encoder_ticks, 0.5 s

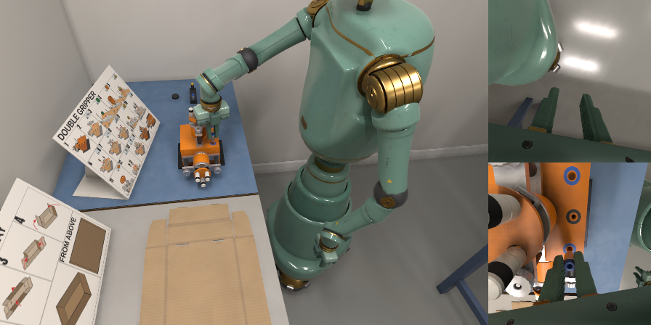R joints 59 9 -61 84 100 -133 6, 471 -25 933, 0 0 -100, -97 -25 0, 14. L joints -12 19 -35 51 18 -30 36, 73 282 483, 0 0 -100, 2 100 0, 30. Torso joints 377. Base. Camera 512 805 1638, -13 -69 -71, -99 16 3
2725,2145,1351,3009,3183,539,2112,14,1907,2262,1652,2624,2254,1706,2459,30,377,0,0,2048

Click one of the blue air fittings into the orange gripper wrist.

2715,2147,1357,3007,3168,551,2096,0,1907,2262,1652,2624,2254,1706,2459,30,377,0,0,2048
